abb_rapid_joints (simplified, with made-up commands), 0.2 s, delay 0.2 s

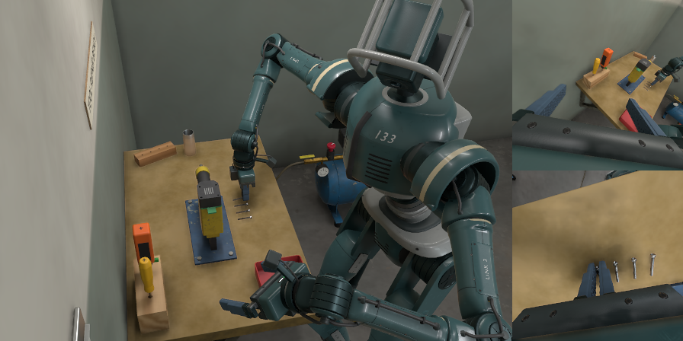R joints 71 91 -118 121 -118 52 -125, 246 -405 15, 0 0 -100, 26 97 0, 7. L joints 48 55 -31 102 105 -65 -36, 517 188 337, 35 -80 -50, -92 -40 1, 110. Torso joints 416. Base. Camera 808 826 1147, -35 -71 -61, -89 45 -1
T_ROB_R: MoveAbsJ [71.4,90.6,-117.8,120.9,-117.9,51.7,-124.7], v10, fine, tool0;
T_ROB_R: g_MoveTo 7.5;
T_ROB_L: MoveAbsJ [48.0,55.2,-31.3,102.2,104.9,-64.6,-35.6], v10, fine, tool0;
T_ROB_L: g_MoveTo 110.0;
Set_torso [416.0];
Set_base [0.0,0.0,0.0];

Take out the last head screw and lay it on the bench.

T_ROB_R: MoveAbsJ [71.1,90.1,-118.0,120.4,-118.2,51.1,-124.3], v10, fine, tool0;
T_ROB_R: g_MoveTo 0.0;
T_ROB_L: MoveAbsJ [48.0,55.1,-31.4,102.1,104.9,-64.6,-35.6], v10, fine, tool0;
Set_base [-0.1,0.1,0.0];
